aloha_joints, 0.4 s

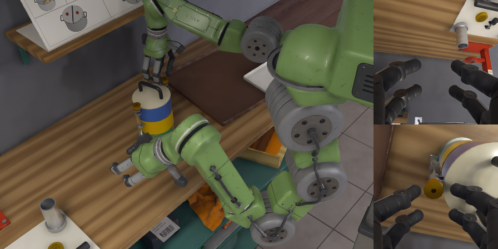R joints -13 29 61 19 130 134 47, 638 -74 199, 7 1 -100, -10 99 0, 34, tips 18 -25 146, 18 26 146, -18 25 146, -18 -25 146. L joints 39 -15 32 140 151 147 16, 421 322 276, 75 1 -67, -2 100 0, 35, tips 18 26 147, 18 -26 146, -18 -26 146, -18 26 146. Torso joints 742. Base. Camera -103 784 997, 45 -59 -67, -83 -56 -6
[0.675, -0.268, 0.564, 2.439, 2.628, 2.558, 0.278, 0.28, 0.018, 0.026, 0.147, 0.018, -0.026, 0.146, -0.018, -0.026, 0.146, -0.018, 0.026, 0.146, -0.220, 0.515, 1.066, 0.336, 2.277, 2.330, 0.824, 0.27, 0.018, -0.025, 0.146, 0.018, 0.026, 0.146, -0.018, 0.025, 0.146, -0.018, -0.025, 0.146, 0.742, 0.000, 0.000, 0.000]

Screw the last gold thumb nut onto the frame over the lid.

[0.674, -0.268, 0.575, 2.435, 2.619, 2.570, 0.272, 0.29, 0.018, 0.026, 0.147, 0.018, -0.026, 0.147, -0.018, -0.026, 0.147, -0.018, 0.026, 0.147, -0.217, 0.519, 1.091, 0.296, 2.325, 2.350, -0.057, 0.27, 0.018, -0.025, 0.146, 0.018, 0.025, 0.146, -0.018, 0.025, 0.147, -0.018, -0.025, 0.146, 0.740, 0.000, 0.000, 0.000]
